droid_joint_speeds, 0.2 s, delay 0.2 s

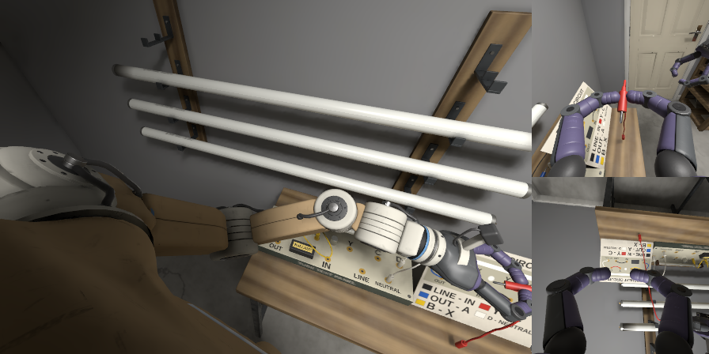R joints 22 95 -44 139 -30 -23 6, 345 -348 1011, 58 27 -77, -42 91 0, 25, tips 0 -21 130, 0 21 131. L joints 34 2 -42 91 -35 -22 125, 448 -145 1091, 39 -90 -20, -92 -40 0, 7, tips 0 16 130, 0 -8 130. Torso joints 587. Base. Head 44 44. Camera 75 54 1460, 52 50 -70, 69 -72 0

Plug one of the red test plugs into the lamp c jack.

[0.00, 0.00, 0.00, 0.00, 0.00, 0.00, 0.00, 0.81, 0.000, 0.000, 0.000, 0.000, 0.000, 0.000, -0.04, 0.00, -0.01, -0.04, 0.04, 0.04, -0.06, 1.00, 0.000, 0.000, 0.000, 0.000, 0.000, 0.000, 0.000, 0.000, 0.000, 0.00, 0.00, 0.00]
